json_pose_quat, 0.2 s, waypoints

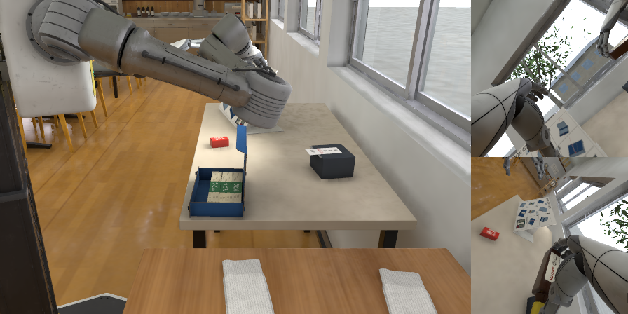R 623 23 287, 35 -7 -93, 61 77 17, 104, tips 7 -23 127, 26 125 127, 7 126 127, -11 121 127. L 581 401 302, 76 -13 -64, -58 31 -75, 104, tips 8 17 129, 24 -120 130, 7 -120 131, -11 -121 127. Base. Camera 25 -1089 573, 39 83 -39, 90 -43 0
{"right": {"position": [0.623, 0.023, 0.287], "rotation": [0.181, 0.335, 0.924, 0.026], "gripper": 0.104, "thumb": [0.007, -0.023, 0.127], "index": [0.026, 0.125, 0.127], "middle": [0.007, 0.126, 0.127], "ring": [-0.011, 0.121, 0.127]}, "left": {"position": [0.581, 0.401, 0.302], "rotation": [0.304, -0.508, 0.750, -0.294], "gripper": 0.104, "thumb": [0.008, 0.017, 0.129], "index": [0.024, -0.120, 0.130], "middle": [0.007, -0.120, 0.131], "ring": [-0.011, -0.121, 0.127]}, "base": [0.000, 0.000, 0.000]}

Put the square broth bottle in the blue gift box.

{"right": {"position": [0.566, 0.025, 0.252], "rotation": [0.137, 0.311, 0.940, 0.021], "thumb": [0.005, 0.000, 0.134], "index": [0.024, 0.109, 0.133], "middle": [0.007, 0.117, 0.129]}, "left": {"position": [0.580, 0.401, 0.302], "thumb": [0.008, 0.018, 0.128], "index": [0.025, -0.120, 0.130]}}
